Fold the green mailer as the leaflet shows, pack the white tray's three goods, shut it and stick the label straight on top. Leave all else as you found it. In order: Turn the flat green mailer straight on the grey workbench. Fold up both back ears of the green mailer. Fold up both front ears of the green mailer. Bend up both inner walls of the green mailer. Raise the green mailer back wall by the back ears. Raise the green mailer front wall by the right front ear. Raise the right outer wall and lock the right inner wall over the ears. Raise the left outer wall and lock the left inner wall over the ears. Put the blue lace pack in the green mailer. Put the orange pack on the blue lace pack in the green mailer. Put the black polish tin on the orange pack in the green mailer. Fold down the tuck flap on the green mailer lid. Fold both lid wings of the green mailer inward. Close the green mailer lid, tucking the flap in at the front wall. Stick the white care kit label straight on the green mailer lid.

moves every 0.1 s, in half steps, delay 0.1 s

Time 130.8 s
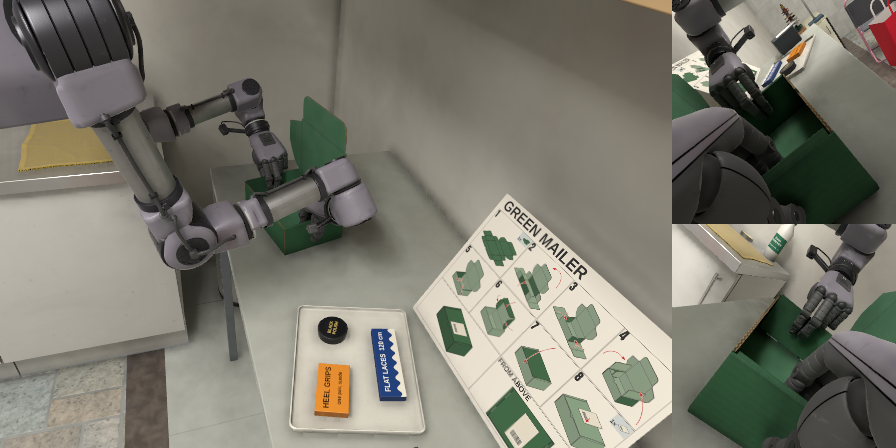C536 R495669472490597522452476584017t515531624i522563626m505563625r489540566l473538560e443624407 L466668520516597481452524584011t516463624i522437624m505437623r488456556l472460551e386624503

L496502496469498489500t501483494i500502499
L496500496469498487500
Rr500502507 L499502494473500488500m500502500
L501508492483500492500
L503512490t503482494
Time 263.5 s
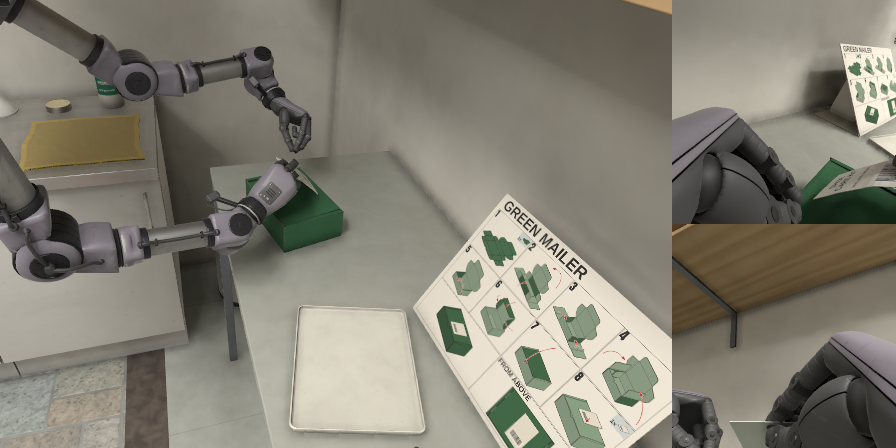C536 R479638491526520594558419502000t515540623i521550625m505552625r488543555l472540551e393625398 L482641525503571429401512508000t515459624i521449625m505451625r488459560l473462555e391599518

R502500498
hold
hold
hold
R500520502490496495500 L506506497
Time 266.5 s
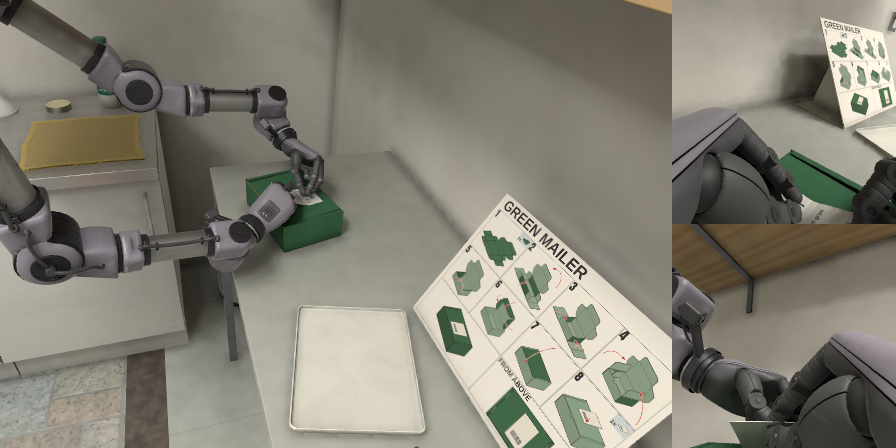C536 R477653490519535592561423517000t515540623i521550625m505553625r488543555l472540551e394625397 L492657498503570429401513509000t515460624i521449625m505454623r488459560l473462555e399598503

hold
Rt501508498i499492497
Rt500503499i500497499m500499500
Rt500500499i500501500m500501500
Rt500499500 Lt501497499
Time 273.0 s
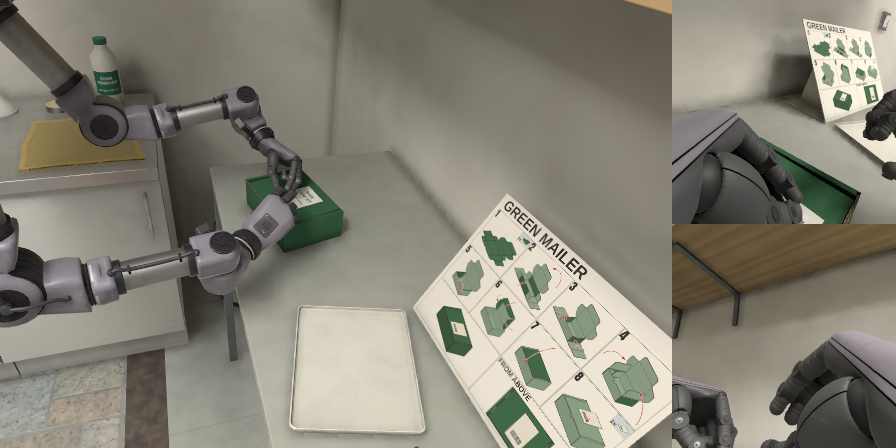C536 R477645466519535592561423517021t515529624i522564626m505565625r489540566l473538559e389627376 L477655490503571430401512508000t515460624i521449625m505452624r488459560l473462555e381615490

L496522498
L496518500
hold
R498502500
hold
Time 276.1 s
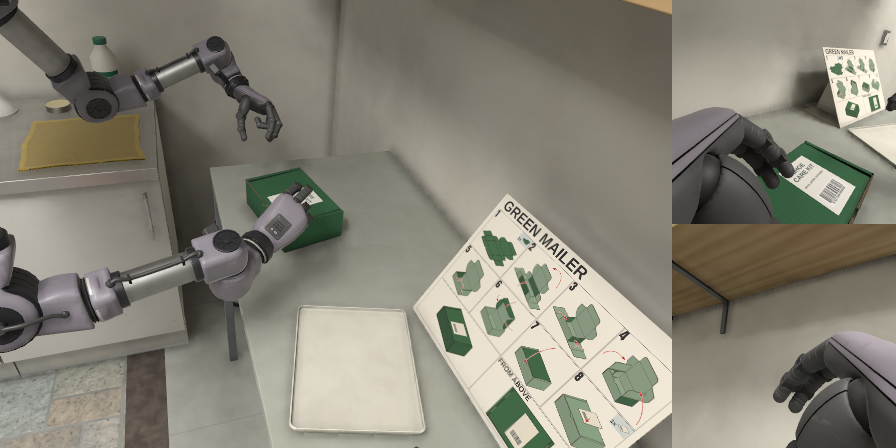C536 R485636454519535592561423517046t515516624i523577626m505577625r489540566l473538559e394625364 L458635526503571430401512508047t515484624i523422626m505422625r489460566l473462560e366614519

hold
hold
hold
hold
hold
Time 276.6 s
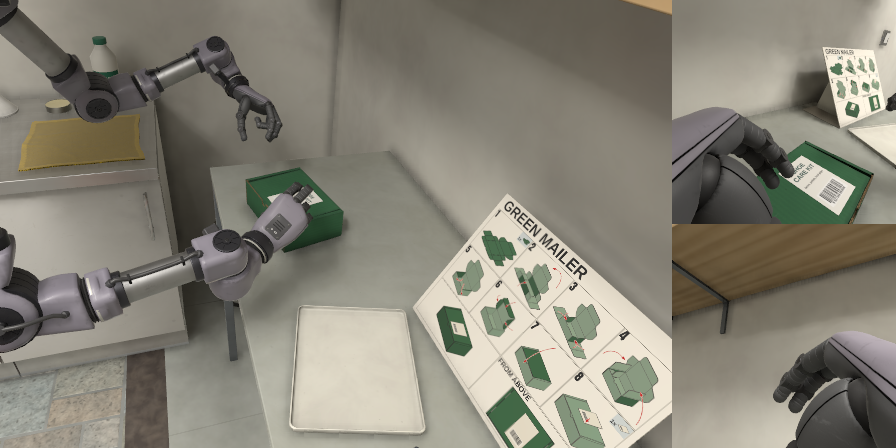C536 R485636454519535592561423517046t515516624i523577626m505577625r489540566l473538559e394625364 L458635526503571430401512508047t515484624i523422626m505422625r489460566l473462560e366614519

done
